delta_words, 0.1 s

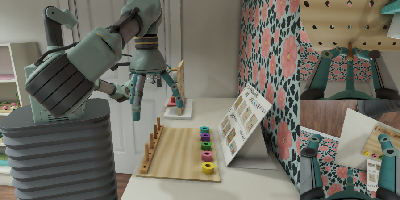R -10 179 598, 0 100 0, 38 0 93, 142, tips 0 -82 147, 71 41 147, -71 41 147. L 122 225 1592, 98 0 -21, 18 50 85, 11, tips 0 14 145, 12 -7 145, -10 -6 145. Base. Camera 530, -1 26 96, 100 5 0

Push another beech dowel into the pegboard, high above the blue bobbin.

Rt500500500i500500500 L right 7 near 2 tipleft 1 close 11t500491496i488507493m511506494 B500500500
